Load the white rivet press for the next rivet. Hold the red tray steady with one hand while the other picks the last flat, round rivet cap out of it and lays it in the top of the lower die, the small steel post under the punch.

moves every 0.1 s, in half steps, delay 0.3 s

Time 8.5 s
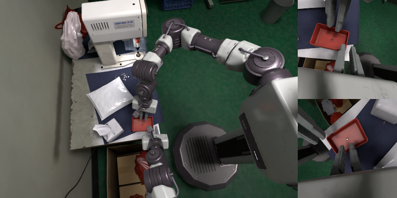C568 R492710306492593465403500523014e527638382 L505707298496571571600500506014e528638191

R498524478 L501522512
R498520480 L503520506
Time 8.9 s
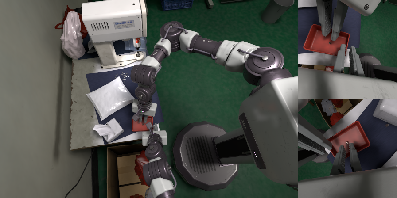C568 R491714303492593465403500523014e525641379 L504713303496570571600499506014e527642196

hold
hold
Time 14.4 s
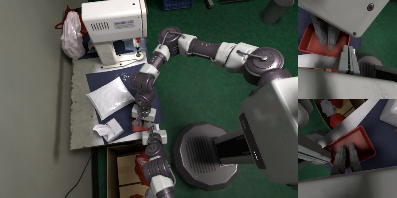C568 R490720299492593465403500523014e524644376 L504716304496571571600500506001e527644198

hold
R502500498500500500495
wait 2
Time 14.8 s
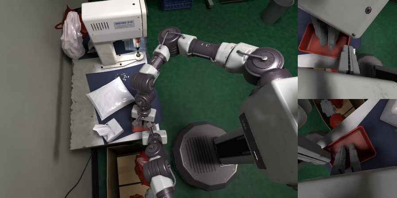C568 R490721299491593465403500523013e524644376 L504716304496571571600500506001e527644198

hold
hold
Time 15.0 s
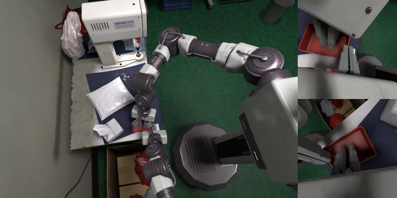C568 R490721299492593465403500523008e524644376 L504716304496571571600500506001e527644198

hold
R502498500
R502494500
R502488500
R502480498
R502480498
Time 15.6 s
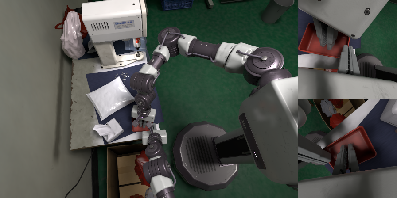C568 R490721299492593465403500523008e524644376 L504716304496571571600500506001e527644198

R502486498
hold
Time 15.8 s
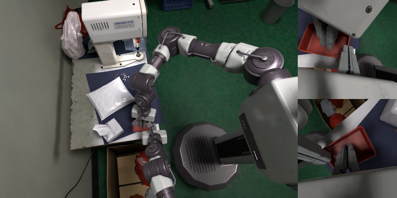C568 R490720299492593465403500523008e524644376 L504716304496571571600500506001e527644198

hold
hold
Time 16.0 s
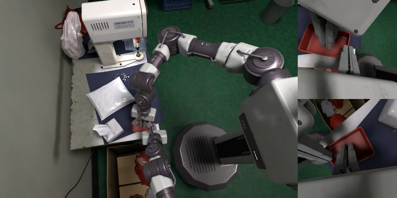C568 R490718299491593465403500523008e524643376 L504716304496571571600500506001e527644198

R502476500500502500500
R501456506500506502500
R498456526499516508500
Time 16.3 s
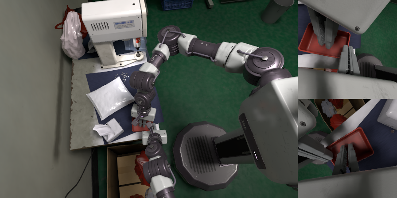C568 R490718299492593465403500523008e523642376 L504716304496571571600500506001e527644198

R500474546495526514500
R502488564493534517500
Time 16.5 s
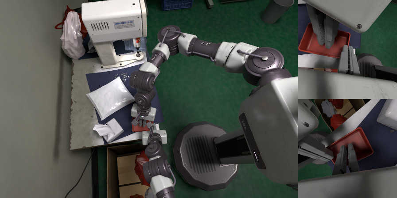C568 R490715299491593465403500524008e523642376 L504716304496571571600500506001e527644198

R500490570493536517500
R498490570494538519500
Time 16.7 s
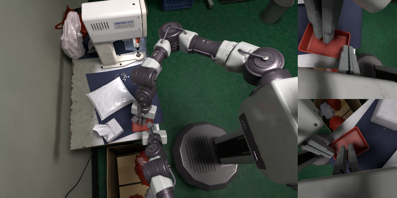C568 R490711302486593465405497530008e524639379 L504716304496571571600500506001e527644198

R496492571494538519500
R498490570494538519500
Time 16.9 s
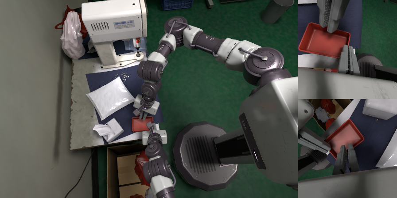C568 R490711308477591465409493541008e530639385 L504716304496571571600500506001e527644198

R498490572494538519500
R500490572494538519500
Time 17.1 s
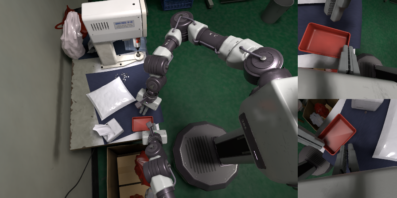C568 R489710315467588467415488552008e537638392 L504716304496571571600500506001e527644198

R500490572494538519500
R500488574494538519500
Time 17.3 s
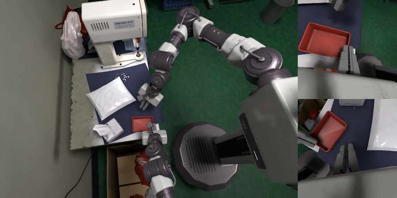C568 R489709324456585470426484565008e547636400 L504716304496571571600500506001e527644197

R500488574494538519500
R500490574494538519500
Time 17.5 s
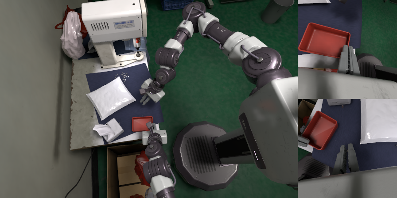C568 R489708331447581475436481574008e553634404 L504716304496571571600500506001e527644197

R500490574494536519500
R501492578494536519500
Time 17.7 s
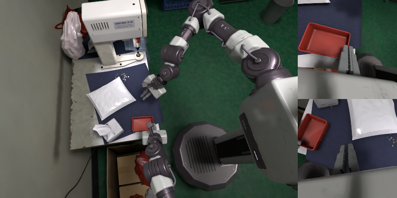C568 R488707337441578479444480580008e557633405 L504716304496571571600500506001e527644197

R501492580494538519500
R501492582494538519500
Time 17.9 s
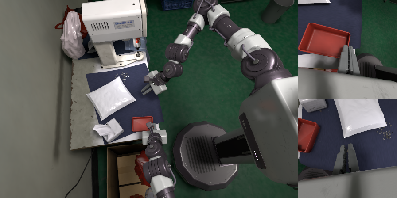C568 R488707344435574485456479587008e562630408 L504716304496571571600500506001e527644197

R501490582494538519500
R501492584494538521500
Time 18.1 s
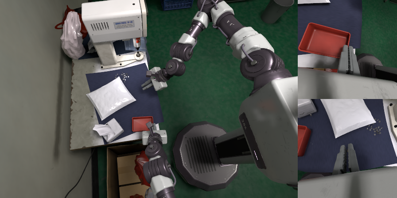C568 R488706352429570492468478592008e567628410 L504716304496571571600500506001e527644197

R503494584494538521500
R503494586494538521500
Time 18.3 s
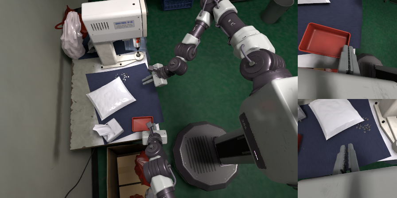C568 R488705362424565501484479597008e571625412 L504716304496571571600500506001e527644197

R504492588494538519500
R505492586494538519500
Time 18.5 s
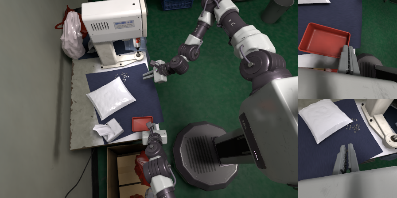C568 R489705370421560510498481598008e572625412 L504716304496571571600500506001e527644197

R505492584494538519500
R507494584496540520500
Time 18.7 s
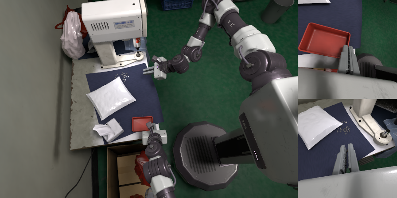C568 R489705379419556519511483598008e573626412 L504716304496571571600500506001e527644197

R507496584496538518500
R504498574495534516500
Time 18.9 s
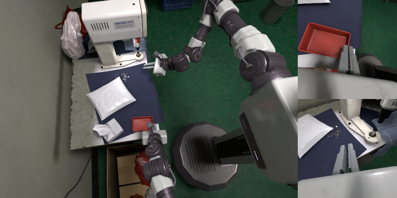C568 R489704387419551527524487596008e573628412 L504716304496571571600500506001e527644197

R499496562495530516500
R494498543495526514500
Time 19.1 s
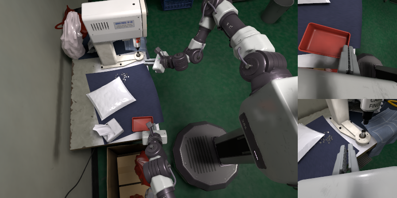C568 R490704395420547537537490592008e573630411 L504716304496571571600500506001e527644197

R488500529497524510500e481530490
R484500521497520508500e479528488
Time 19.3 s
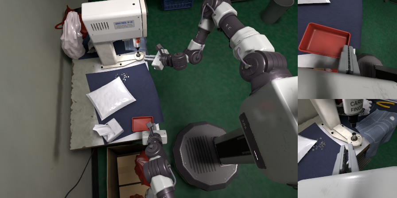C568 R490704401421544543544493589008e573631411 L504716304496571571600500506001e527644197

R485500513499516508500e481524490
R493500509499510506500
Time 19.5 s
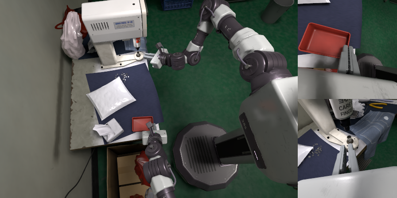C568 R489704405423542548552497585008e572633410 L504716304496571571600500506001e527644197

hold
hold
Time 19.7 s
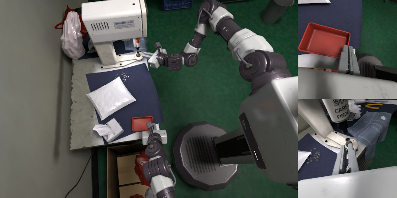C568 R487704407426540554558499581008e569637409 L504715304496571571600500506001e527644197

hold
hold
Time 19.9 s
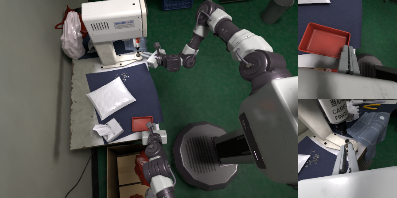C568 R486705408426539555560500580008e569638409 L504716304496571571600500506001e527644197

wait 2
R502496496
hold
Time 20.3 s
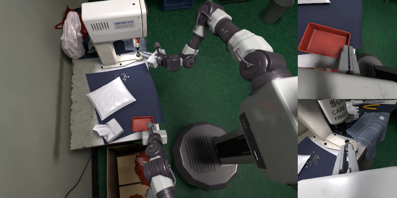C568 R486705408426539555560500580008e569638409 L504716304496571571600500506001e527644197

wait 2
R492498505
R483498514
R474496520
R474496520
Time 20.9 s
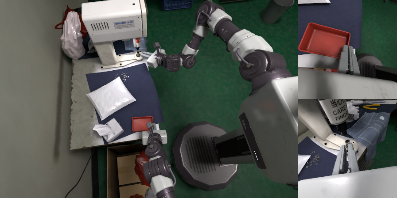C568 R486704407426539555560500580008e569638409 L504716304496571571600500506001e527644197

R475496516
R483498514
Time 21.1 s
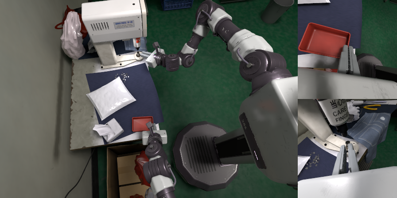C568 R484705409426539555560500580008e569636409 L504716304496571571600500506001e527644197

R491498507
R496498504
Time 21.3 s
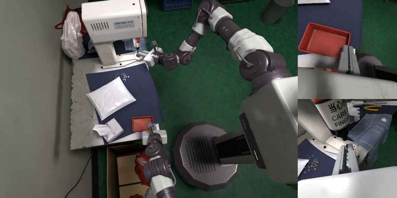C568 R481704411426539555560500580008e568635409 L504716304496571571600500506001e527644197

R500500498
R504500498
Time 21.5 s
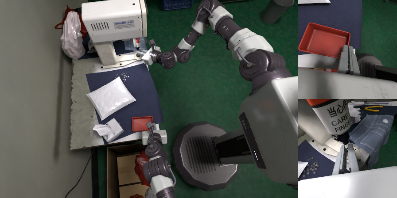C568 R479704413426539555560500580008e568634409 L504716304496571571600500506001e527644197

R504500496
hold
